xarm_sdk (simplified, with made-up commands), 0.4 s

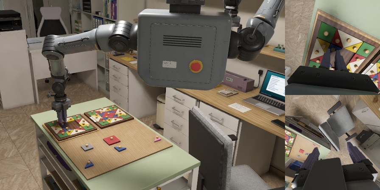R 496 -219 531, 0 0 -100, 0 -100 0, 94. L 295 661 58, 0 1 -100, 85 -53 0, 18. Base. Camera -1138 -34 866, 91 15 -39, 17 -99 2
right.set_servo_cartesian([495.9, -218.9, 531.2, -180.0, 0.0, 0.0])
right.set_gripper_position(850)
left.set_servo_cartesian([294.5, 661.2, 58.5, -179.7, -0.4, 58.2])
left.set_gripper_position(166)
base.move(0.0, 0.0, 0.0)

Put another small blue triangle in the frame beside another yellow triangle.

right.set_servo_cartesian([495.6, -219.2, 530.8, -180.0, 0.0, 0.0])
left.set_servo_cartesian([237.3, 612.9, 69.3, -179.7, -0.4, 57.7])
left.set_gripper_position(274)
base.move(-0.1, -0.1, 0.0)
